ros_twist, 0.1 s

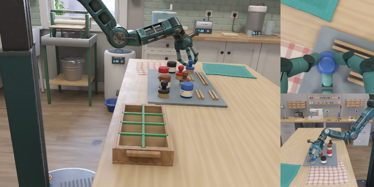R 684 45 953, 48 0 -88, -44 -87 -24, 23, tips 0 -20 153, 17 10 153, -17 10 152. Base. Camera 36 -1094 1251, 30 89 -35, 95 -30 4

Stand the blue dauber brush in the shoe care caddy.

twist: {linear: {x: 0.000, y: 0.000, z: 0.109}, angular: {x: 0.00, y: 0.00, z: 0.00}}
gripper: {position: 0.008}
thumb: {thumb_x: 0.000, thumb_y: 0.000, thumb_z: 0.000}
index: {index_x: 0.000, index_y: 0.000, index_z: 0.000}
middle: {middle_x: 0.000, middle_y: 0.000, middle_z: 0.000}
cmd_vel: {linear: {x: 0.000, y: 0.000}, angular: {z: 0.00}}
